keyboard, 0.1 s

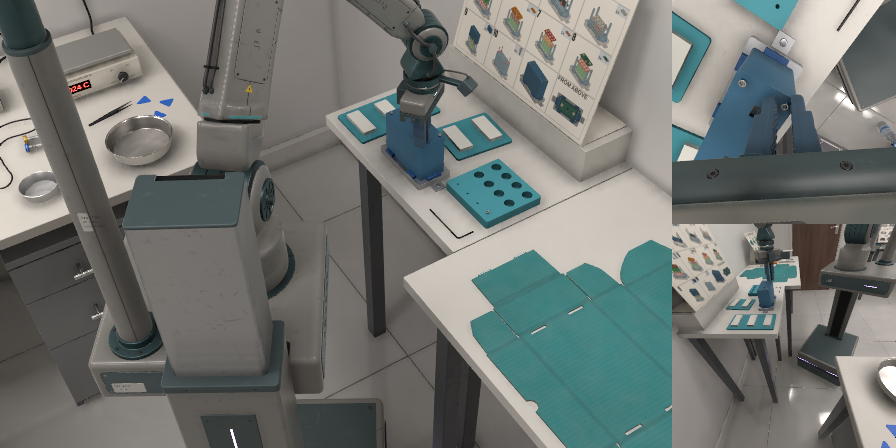R 102 985 1216, 0 100 0, -42 0 -91, 11. Base. Camera 1899, -4 70 71, 100 6 0

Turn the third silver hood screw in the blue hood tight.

> q12
